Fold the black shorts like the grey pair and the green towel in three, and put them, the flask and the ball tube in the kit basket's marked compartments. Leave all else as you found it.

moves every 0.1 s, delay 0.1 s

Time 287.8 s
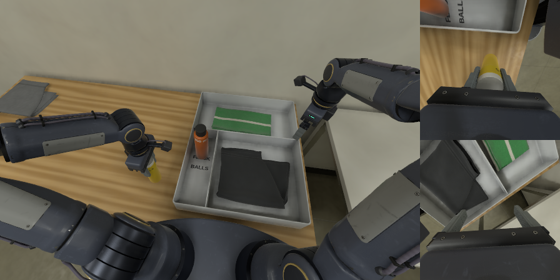C555 R582629356501600510563492577109e576537279 L448649325500600500483500401045e395555280 E508555

L507493500
L510495500
L513497500
L517498500
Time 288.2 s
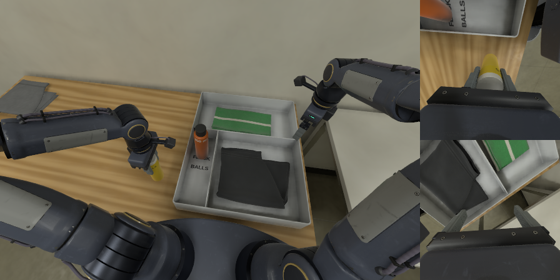C555 R582629356501600510563492577109e576537279 L452647325500600500483500401045e396554282 E508555

L521498501
L525498501
L528499501
L530499501
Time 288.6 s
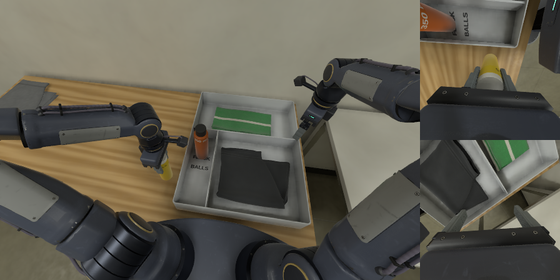C555 R582629356501600510563492577109e576537279 L462646326499600500483500401045e400555292 E508555

L531498502e512508531
L529498502e512509530
L528499502500500499500
L526500501
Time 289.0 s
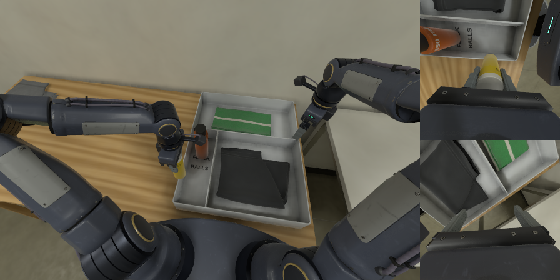C555 R582629356501599510563491577109e576537279 L475646327500600500484500401045e406558304 E508555

L523502501
L520507501
L518513501
L513517501
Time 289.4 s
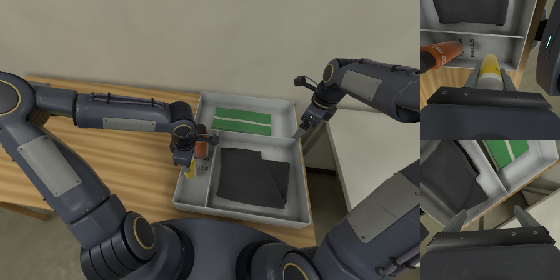C555 R582629356501600510563492577109e576537279 L483648328500600500483500401045e411560311 E508555

L507518500
L503518499
L501517499
L500516499e502511510
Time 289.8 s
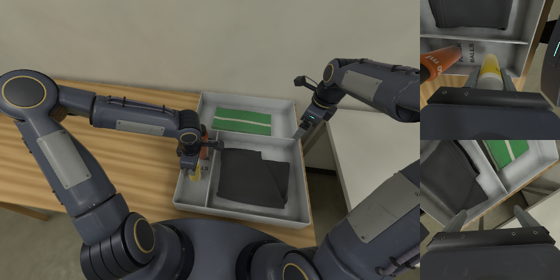C555 R582629356501600510563492577109e576537279 L485657329500600500484500401045e415565319 E508555

L500515499e501512510
L499515499
L500515499
L500514499
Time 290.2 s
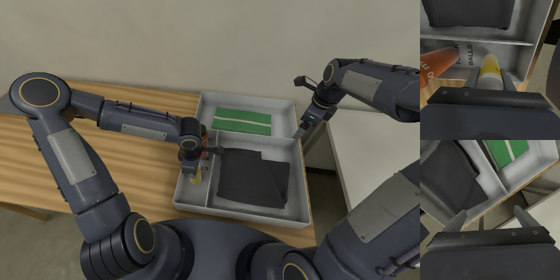C555 R582629356501600510563492577109e576537279 L485664329500600500483500401045e416569322 E508555

L500513499
L500513499
L500513499
hold
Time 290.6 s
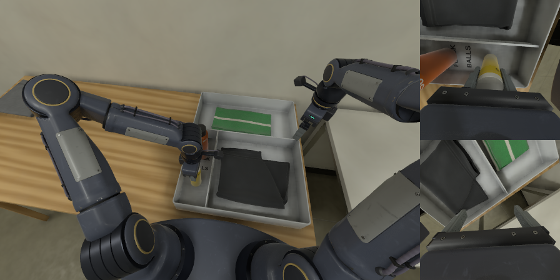C555 R582629356501600510563492577109e576537279 L485670328500600500483500401045e417572325 E508555

L500502499
hold
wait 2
L499501499
L499502499
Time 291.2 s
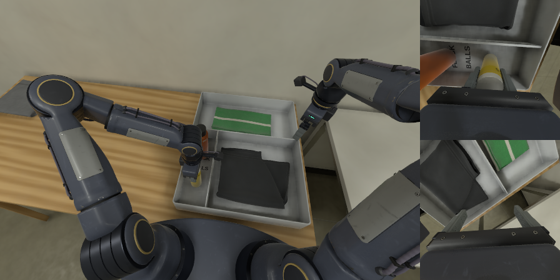C555 R582629356501600510563492577109e576537279 L485670328500600500483500401045e417573326 E508555

L500503499
L500503500
L500502500
L500502499
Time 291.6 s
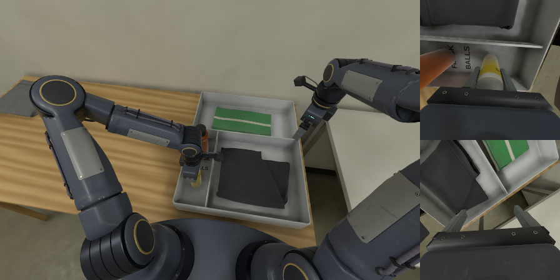C555 R582629356501600510563492577109e575537279 L485672329500600500483500401045e418574326 E508555

L500503499
L499503499
L499503499
L499503499
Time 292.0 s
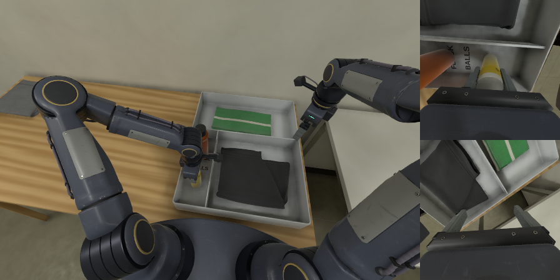C555 R582629356501600510563492577109e576537279 L485673329500600500484500401045e418575327 E508555

L500499499
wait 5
L500500499500500500530
hold
L500499499501500500500
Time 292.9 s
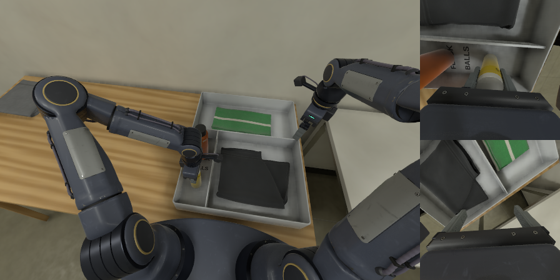C555 R582629356501600510563492577109e576537279 L485673329500600500483500401045e418575327 E508555

hold
hold
hold
hold
hold
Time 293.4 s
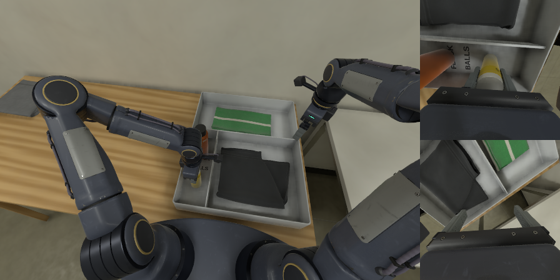C555 R582629356501600510563492577109e576537279 L485673328500600501483501401045e418574327 E508555

hold
hold
hold
hold
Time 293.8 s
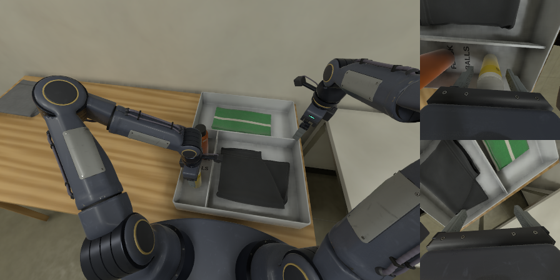C555 R582629356501600510563492577109e576537279 L485673328500600501483501401075e418574327 E508555

hold
L500492499
L500484499
L499480499
L500480499
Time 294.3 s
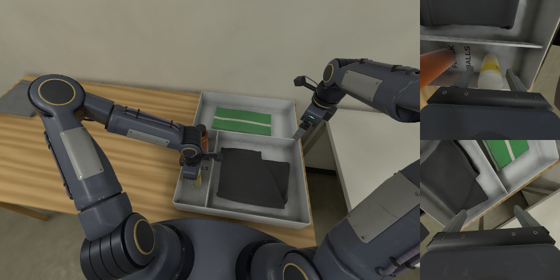C555 R582629356501600510563492577109e576537279 L485669328500600501483501401075e417571324 E508555

L500479499499500500500
L500478499
L500477499e495491490
L499476499500500500535
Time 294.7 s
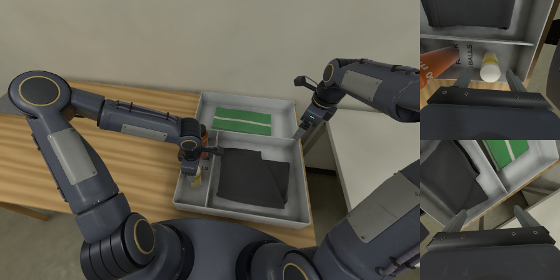C555 R582629356501600510563492577109e576537279 L485660328500600500484500401075e416566319 E508555

L498474500
L496472501
L493470502
L489469503
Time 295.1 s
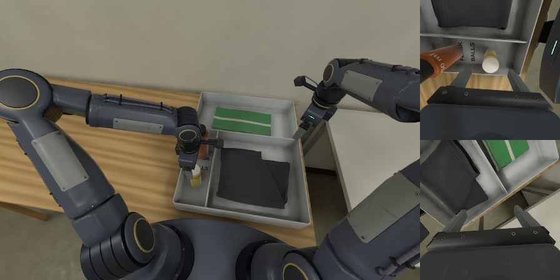C555 R582629356501600510563492577109e576537279 L484649329500600500483500401098e413559312 E508555

L485468505e488489477
L482469506
L480472507
L479474509
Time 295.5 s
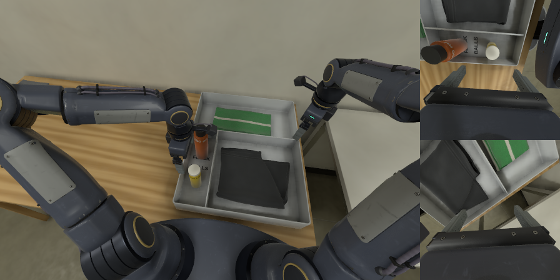C555 R582629356501600510563492577109e576537279 L478636331500600500483500401110e408554301 E508555

L480478510
L481481512
L480482515
L480483517e494502495
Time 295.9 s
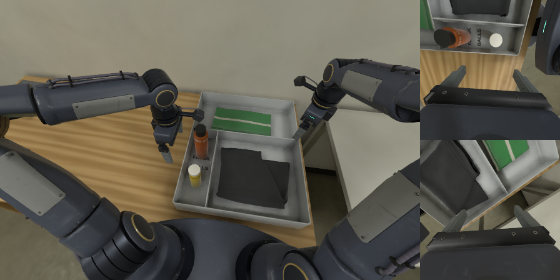C555 R582629356501600510563492577109e576537279 L469627336500600500483500401110e405552294 E508555

L481484519e494505499
L481485521
L481486523
L481487524
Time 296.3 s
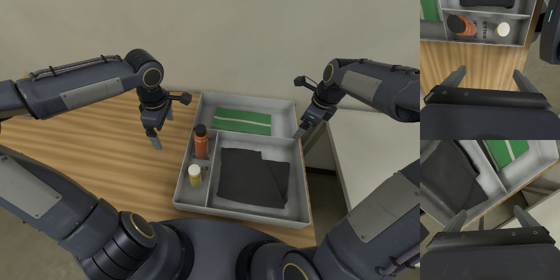C555 R582629356501600510563492577109e576537279 L461621345501600500483500401110e403554293 E508555

L483489524
L483491525
L484493524
L485493523
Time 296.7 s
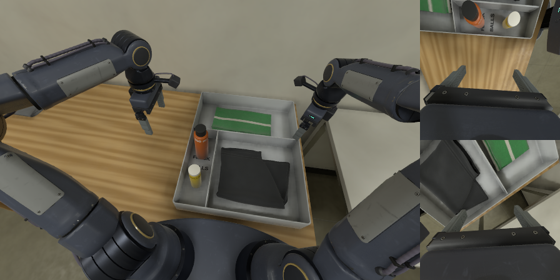C555 R582629356501600510563492577109e576537279 L454617356501600499483500401110e402556297 E508555

L487494522
L487496522
L487497521e500511515
L487497520
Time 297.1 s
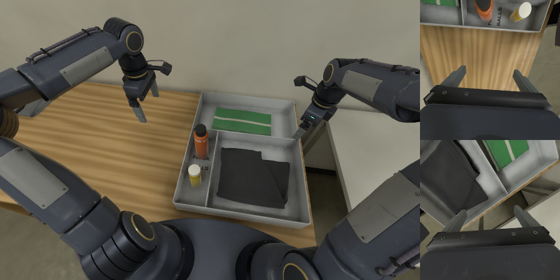C555 R582629356501600510563492577109e576537279 L448615365500600499484500401110e402560302 E508555

L488498520
L489499518
L494499511
hold
